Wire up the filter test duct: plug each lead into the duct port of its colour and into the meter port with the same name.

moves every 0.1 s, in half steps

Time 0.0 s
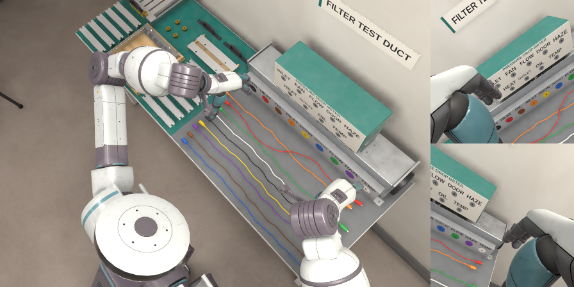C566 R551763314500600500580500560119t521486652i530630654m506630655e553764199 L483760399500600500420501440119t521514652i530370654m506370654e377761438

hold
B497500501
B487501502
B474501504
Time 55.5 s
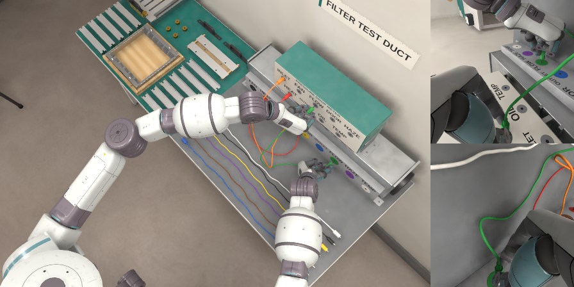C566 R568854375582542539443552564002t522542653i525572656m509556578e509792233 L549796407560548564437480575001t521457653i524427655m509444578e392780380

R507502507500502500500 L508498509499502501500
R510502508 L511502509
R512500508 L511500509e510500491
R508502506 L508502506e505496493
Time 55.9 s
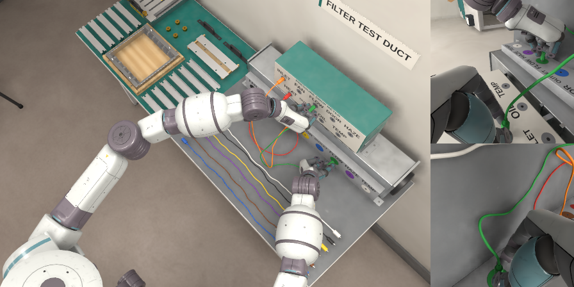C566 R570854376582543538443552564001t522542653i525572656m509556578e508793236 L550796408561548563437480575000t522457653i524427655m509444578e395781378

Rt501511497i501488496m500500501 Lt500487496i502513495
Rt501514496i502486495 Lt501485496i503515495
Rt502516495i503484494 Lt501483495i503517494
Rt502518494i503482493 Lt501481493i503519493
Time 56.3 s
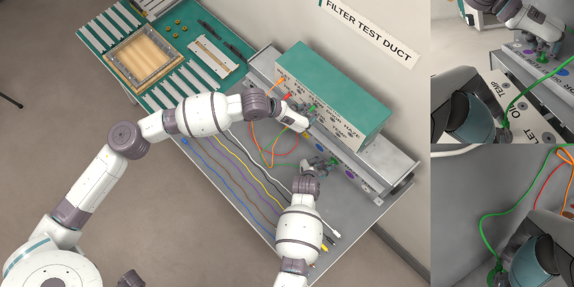C566 R570854376582542538443552564001t522542653i525571655m509556579e508794236 L551796408561548563437480575000t522456653i524428655m509444578e395780378

Rt502520494i503480493 Lt501479493i503521492
Rt502522493i503479492 Lt501478493i504522492
hold
hold
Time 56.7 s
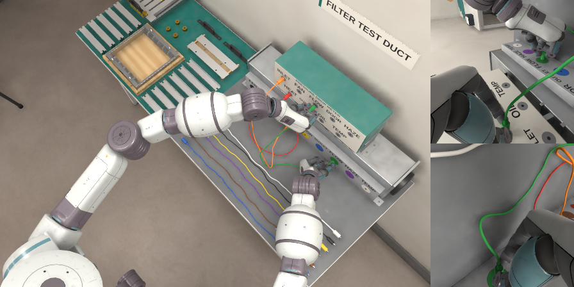C566 R570854376582542538443552564001t521543653i524571655m509556579e508794236 L550796408561548563437480575000t522456653i526428655m509444578e395780378

hold
L504504504
R506502503t504530488i506470486 L505504506500500500500t503470488i504530486
R508504503t504533486i506467484 L507506507500498500500t503467486i504533484
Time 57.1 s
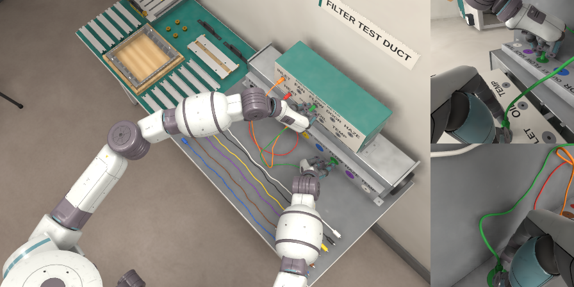C566 R570854376582542538443552564000t521543653i524571655m509556579e508794236 L551796408561548563437480575000t521456653i525428655m509444578e395780378

R510504505501502499500 L508508509i505533484
R510506505t504533486i506467484 L509508510t504467486
R511506506 L509508510
R514508506 L511510512
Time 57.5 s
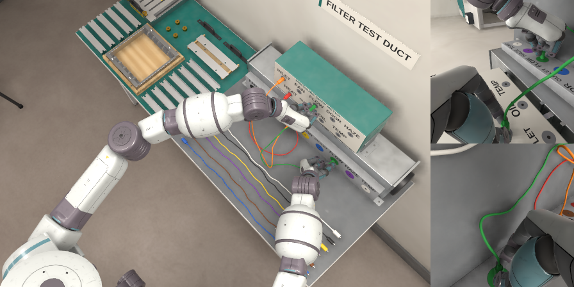C566 R571854376583542538444552565000t520544653i525571655m509556579e508794236 L551796409560548564437480575000t520455653i525428655m509444578e396780377

R515508508 L512510513
R515510508 L513512515
L514510512
R514508506
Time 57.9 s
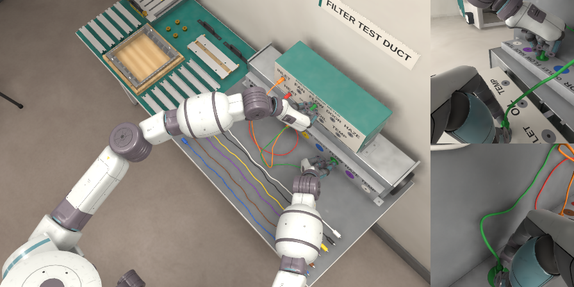C566 R571854377583542538444552565000t519544653i525571655m509556579e508795237 L552796410560548564437480575000t520455653i525428655m509444578e397781376

Rt507532487
R512508508 L512508511
hold
hold
R510506505t506525491i504474489 L508508509t504475490i504525489
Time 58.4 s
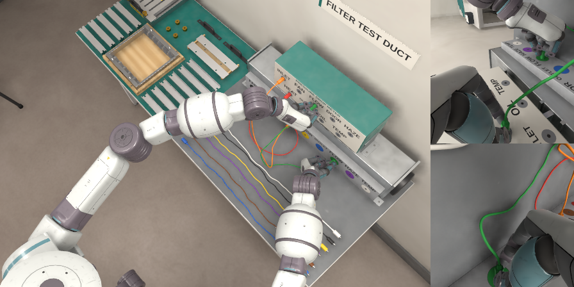C566 R571854377583542538444552565000t520544653i525571655m509556579e508795238 L552796410560548564437480575000t520455653i525428655m509444578e397781376

R508506503t502508498i501491497 L507506507t501491497i501509497
R507504502t501500500i501500500 L505504506t501500500i501500500
R504502499t500499500i501500500 L503502503t501500500i500499500
R501502499i501500500 L501502501t500501500
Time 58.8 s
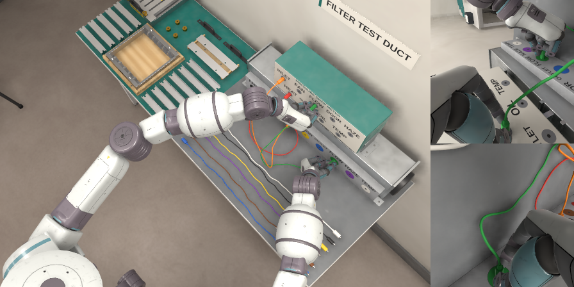C566 R571854377583542538444552565002t520543653i525573656m509556579e508794237 L552796410560548564437480575001t520457653i525427655m509444578e396781377

R499500496t500499500 L497502500i500500499
R492494491t500498499i500502499e502484490 L489500491499498499500t500502500i500498500
R484486485501502501500t501494500i499507499m500499504 L478496482t501506500i499494500m500501503
R473474476503506500500i498507498m500498509 L462490470501498499500t501506500i499494500m500501505
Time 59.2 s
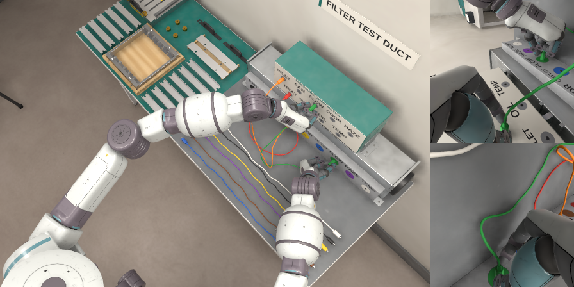C566 R570853375583542538444552565007t519539652i525577655m509556580e509792234 L550796408560548564436481574006t520461653i524424655m509445579e393779379

R463468468503508500500t502497501i498505499m500498509 L450490459500496500500t501504500i499497500m500503507
R458466457506514500500i499501500m499500507 L439490450500494500500t501501500m500500508e434468535
R457466450508520500500i500499501m500499504 L431490447499492499500t501499500e426464534
R466476447511526501500m500500503 L419496446499488499500m500500504e422464533
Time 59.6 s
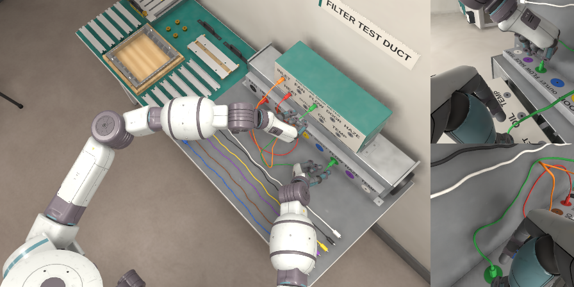C566 R562847366586540531451549572011t521536653i523581655m509554590e511787224 L537794398558547567432481571010t521464653i523420655m509446588e379774386

R477482453513530499500m500500503 L412502453499482499500t500499500m499500503
R488494460514532498500i500499500 L409514471499476496500m499500503
R495498464514532498500 L414526491499468496500
R502504466514532498500 L427534515499464493500m500499502
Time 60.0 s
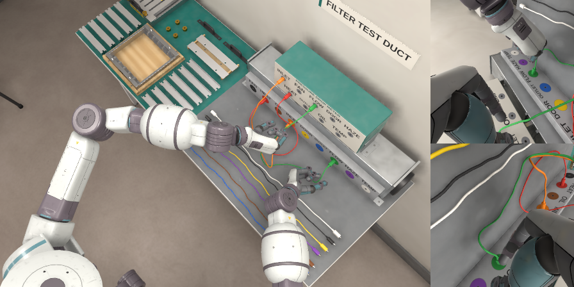C566 R559844356592537515469541586010t521536653i524580655m509554593e512790216 L518796392547545576421484559009t521463653i523420655m508446592e365771393

R503504468514534498500 L442538531499464493500
R503504468516534499500 L448544541500464494500e479524513
R503504468516532499500e500510497 L451544544500462494500e487520509
R503504468514532498500e500516500 L452542543500462494500e491522508
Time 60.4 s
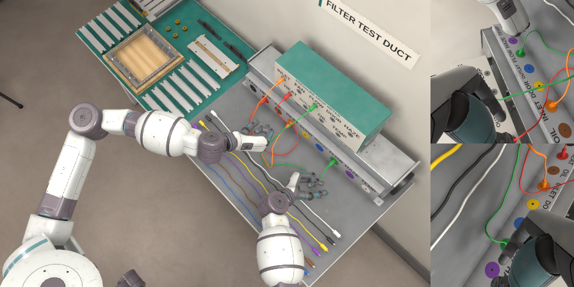C566 R559844349593536497491531595010t521536653i524580655m509554593e512794215 L506805400528544585408488537010t521463653i523421655m508445593e359776396

R503504468513532496500 L451544544500462494500e493524507
R503506468513532499500 L452546546500462494500
R506504468513532499500 L454544547500462494500
R506502468514532498500 L452542546500462494500
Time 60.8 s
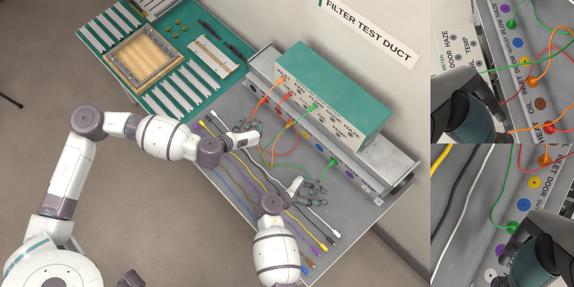C566 R560845342591536482510522597010t521536653i524580655m509554593e512799215 L496813408510544589401493514010t521463653i523421655m508445593e358781397

R503504468514532498500 L452544546500464494500e500522503
R503504468514532498500 L452542546500464494500e501518501
R504502469514534498500 L452542546500462494500e506520500
R506504468513534499500 L454546547500462494500e504528502
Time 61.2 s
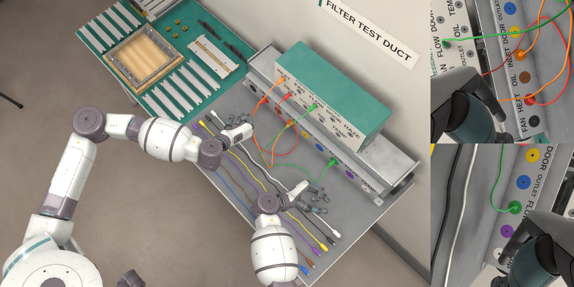C566 R561845333585539464535510593010t521536653i524580655m509554593e512802217 L484823419485544589401498485010t521463653i523421655m508445593e357786398

R506504468513532499500 L454544547502462493500e506526500
R507506466511532498500 L454548547500462494500e506530500
R509506468513532496500 L455548546500464494500e510530499
R510512469514532498500 L457558544500464494500e511530498
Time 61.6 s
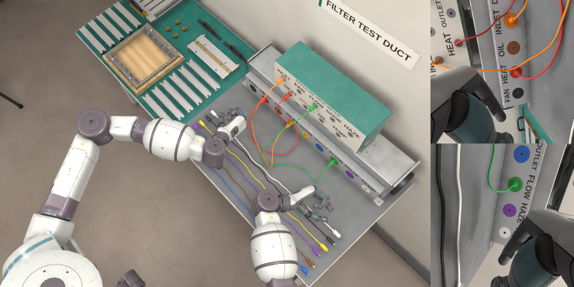C566 R562847326575542449556501583010t521536653i524580655m509554593e512805219 L473833429465546582409503459010t521463653i523421655m508445593e358792398

R511512474513530499500 L462560542500466494500
R513516475510528499500 L470564535500468494500
R511522479510524499500 L477564529500474497500
R512520484509518498500 L486556521500480497500
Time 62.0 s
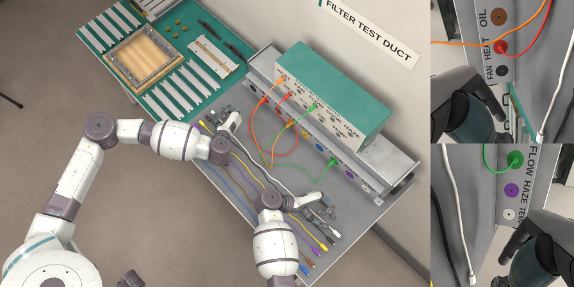C566 R564850320564547439571494570010t521536653i524580655m509554593e511808221 L465846436449548572420506440010t521463653i523421655m508445593e361800397

R511518488504514499500 L491542514501486499500
L494522505501492499500e513508496
R501502499 L499508501
R500498500501500499500e501492501
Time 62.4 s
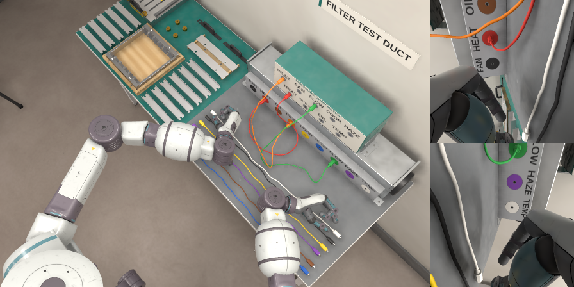C566 R566853319560548436575492565010t521536653i524580655m509554593e511810223 L464851438445548568425507434010t521463653i523421655m508445593e363803396

R500498500e500492500
hold
hold
R500524503 L496522501500504500500
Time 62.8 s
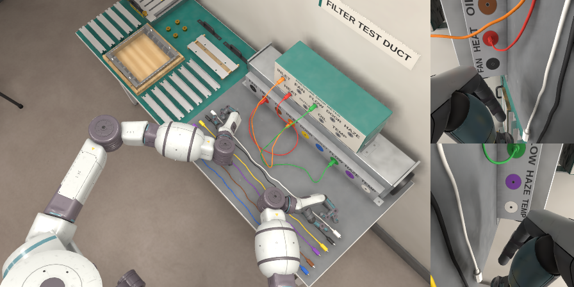C566 R565852319560548437575491565010t521536653i524580655m509554593e511809223 L464851438445548568425507434010t521463653i523421655m508445593e363803396

R501542504499498501500 L493540501499506499500
R503550500 L491548505
R506536495 L492536510
R511526488 L489524512
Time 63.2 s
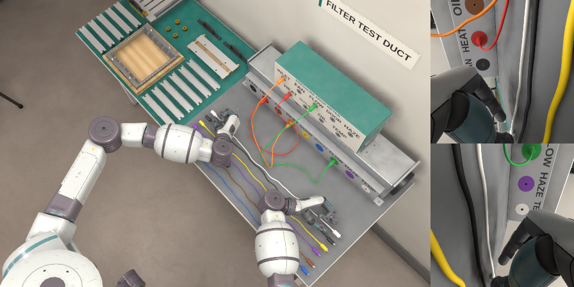C566 R566861319561548437575492566010t521536653i524580655m509554593e510814223 L463860439447549570423507436010t521463653i523421655m508445593e361807397

R515514484 L486514515
R514508482e504496483 L485506516
R514504482 L485506516e486494505
R514504482 L486504515
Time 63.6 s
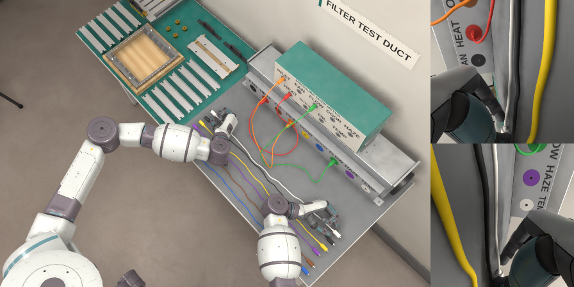C566 R569863315561548437575492566010t520537653i524580655m509554593e511814220 L460862442447548570423507436009t520463653i523421655m508445593e358808398

R514506485 L489504515
hold
L498504504
Rt503500500 Lt502501500
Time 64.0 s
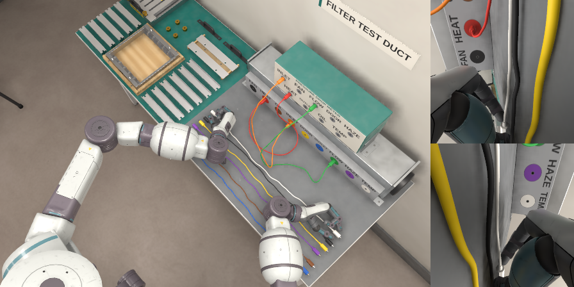C566 R570863313561548437575492566010t519537653i523579655m509554593e511814218 L458862444447548570423507436009t520463653i523421655m508445593e357807398

Lt503501500
Rt503502500i500498500 Lt502498500i500502500
Rt502505500i500495500 Lt502496500i501505500
Li501506500
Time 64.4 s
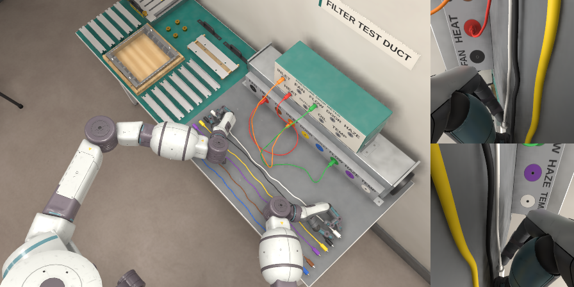C566 R570863313561548437575492566009t519537653i523579655m509554593e511814218 L458862444447548570423507436009t520463653i523422655m508445593e357807398

Rt502505500i501494500 Lt502495500i501506500
Rt502505500i501494500 Lt502495500i501506500
Rt502505500i501493500 Li501507500
Rt501505500i501492499 L500504500t501499500i500503499
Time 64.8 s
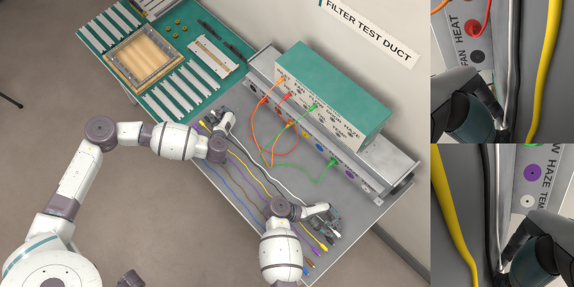C566 R570863313561548437575492566002t520542654i524574656m509554593e511814218 L458862444447548570423508436002t520459653i524427656m508445593e357807398

R501504499t501505498i501492497 Lt502492497i502510496m500500498
Rt503513496i503485495m500500497 Lt503484495i503517493m500501496
Rt503520493i504478492m500499496 Lt503479493i504522491
Rt503521493i504477491m500500496 Lm500500496
